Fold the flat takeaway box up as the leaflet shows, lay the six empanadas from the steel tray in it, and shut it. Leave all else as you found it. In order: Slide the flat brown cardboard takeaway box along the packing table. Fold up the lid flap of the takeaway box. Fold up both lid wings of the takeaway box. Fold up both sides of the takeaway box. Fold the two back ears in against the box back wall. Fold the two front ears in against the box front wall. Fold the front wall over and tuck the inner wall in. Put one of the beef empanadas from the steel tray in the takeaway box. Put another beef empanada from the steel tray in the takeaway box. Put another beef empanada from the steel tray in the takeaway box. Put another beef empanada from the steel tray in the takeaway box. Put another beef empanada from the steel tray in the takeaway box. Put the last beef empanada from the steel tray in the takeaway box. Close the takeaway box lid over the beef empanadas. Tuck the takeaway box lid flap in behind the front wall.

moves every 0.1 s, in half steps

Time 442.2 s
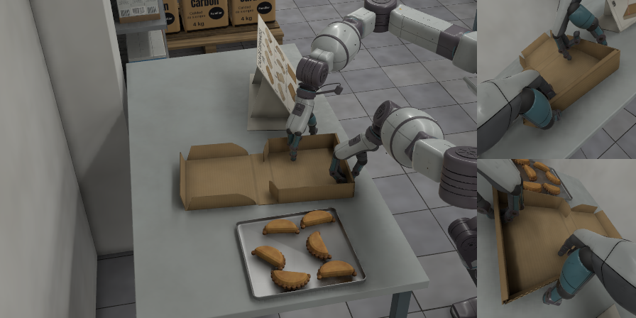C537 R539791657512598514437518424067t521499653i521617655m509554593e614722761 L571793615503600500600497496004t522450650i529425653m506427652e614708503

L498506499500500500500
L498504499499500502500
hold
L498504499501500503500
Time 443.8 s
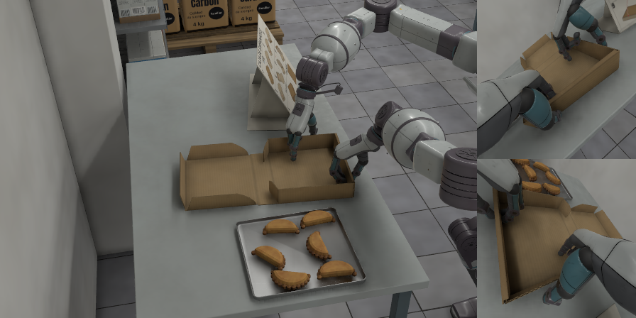C537 R539791657512598514437518424067t521498653i521617654m509554593e614722761 L572793615502600500600498496008t522452650i529422654m506425653e615708503

Li500501500
L494510500500500496500i500501500
L496510500500500494500t500503501i501496501m500498501
Lt500498500i500504499m500502500
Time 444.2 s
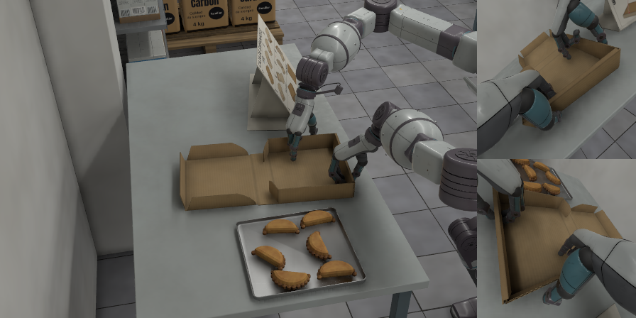C537 R539791657512598514437518424067t521498653i521617654m509554593e614722761 L571794615505600500600495496010t522453650i529421654m506424653e614709503

L496508500499500497500t502486496i500511497m500506498
L496508500t503477491i500518494m500509496
Li500515495
Lt502480492i500515495m501507498
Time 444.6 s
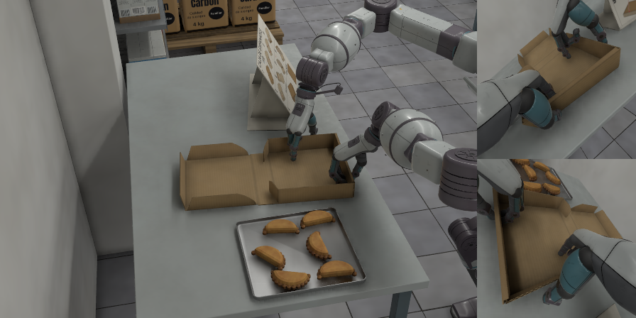C537 R539791657512598514437518424067t521498653i521617654m509554593e614722761 L571794615506600500600494496004t522450650i530424653m506427653e614709503

Ri500509499 L496504500m501507498
Lt502480492i500516495m501508498
L497504501t502479492m500509497
R497530503 Lt502479491i499517494
hold
Ri499509497
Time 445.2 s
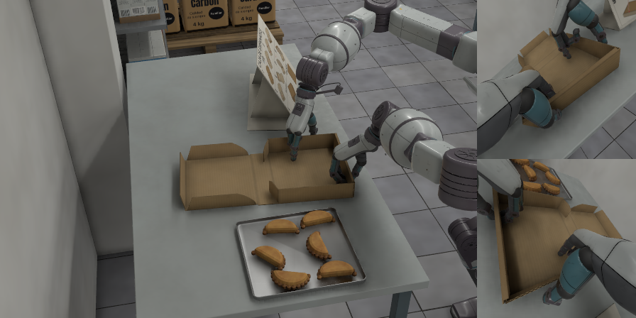C537 R539791657512598514437518425067t521498653i522617655m509554593e615722761 L572794615506600500600494496004t522449650i529424654m506427654e614709503

hold
hold
hold
R499524504
R500500506504508491500 Lt502484494i500513496m501507497
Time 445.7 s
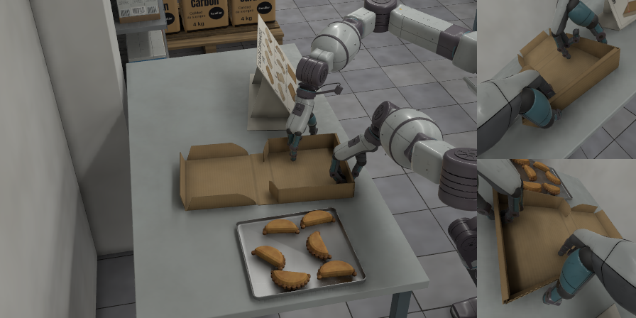C537 R539791657512598514437519425067t521498653i521618654m509554593e614722761 L572794615506600500600494496004t522449650i529424654m506427654e614709503

R503472510495514490500 Lt501488496i500511497m500506498
R503442510488518491500i500502500 L498504499t501491497i500508498m500504499
R508430507486518492500i501494502e523482519 Lt501492497i500506498m500503499
R516444498489514494500i501492502 Lt501493498i500505498m500502499
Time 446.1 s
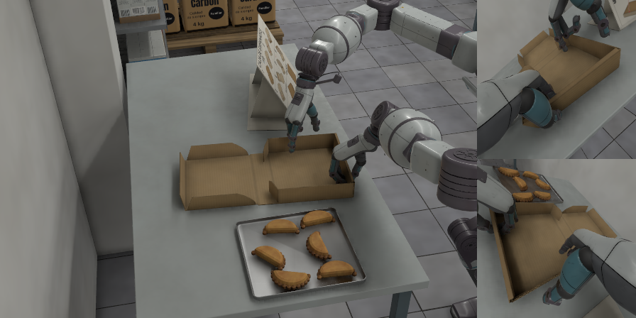C537 R540781658518598504430516431070t521499653i521624653m509554593e618720764 L571794615506600500600494496005t522451651i529424654m506427654e614708503

R525468484496510494500 Lt500494498
R538492467501504492500 Lt500495499i500505499
R544508457505502491500 Li500504499
R545514455509500493500 Li500505499
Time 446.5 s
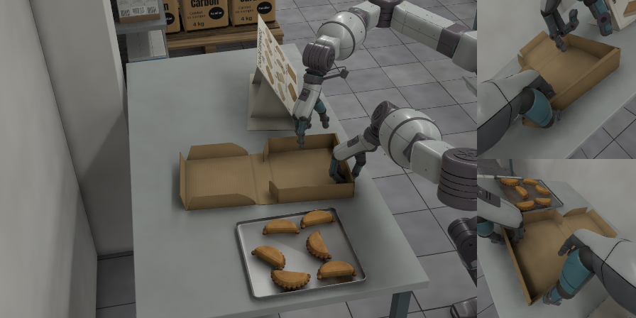C537 R548778652523597503428519434067t521498653i522618655m509554593e618719763 L571794615506600500600494496005t522451652i529424654m505427654e614708503

R538514463508500495500
R527510474506498496500
R517506483 L500504500
R509504493501500498500
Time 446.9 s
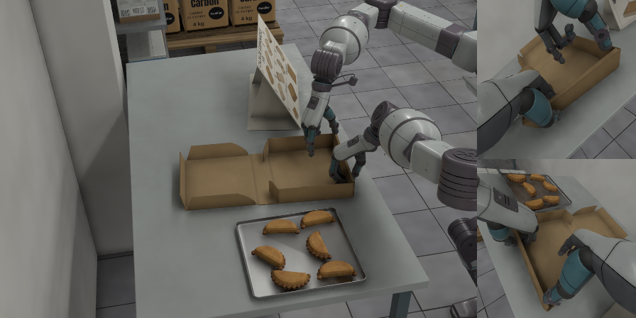C537 R554780646525596508429524434067t521498653i522618655m509554593e614718760 L571794615506600500600494496005t522451652i529424654m505427654e614708503

hold
hold
hold
R498512495e497498497
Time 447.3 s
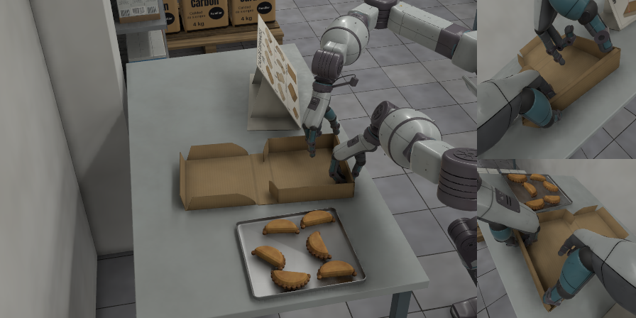C537 R555780646526596507428524435067t521498653i522618655m509554593e614718760 L571794615506600500600494496005t522451652i529424654m505427654e614708503

R497522490498502499500e494498493
R499524491
R500522496
R500522500t501501500
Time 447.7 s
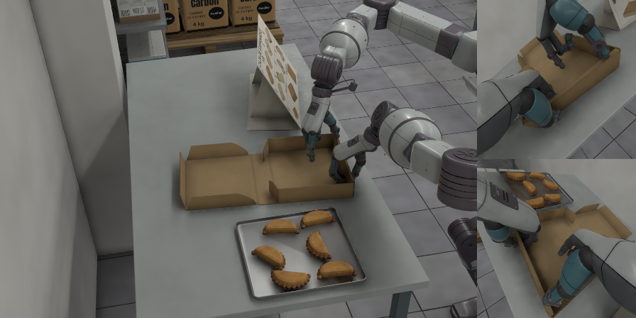C537 R554784645527596507428525435070t521496653i522618655m509554593e613718759 L571794615506600500600494496005t522451652i529424654m505427654e614708503

R501526503
R501526503t501505501
hold
Rt500508502
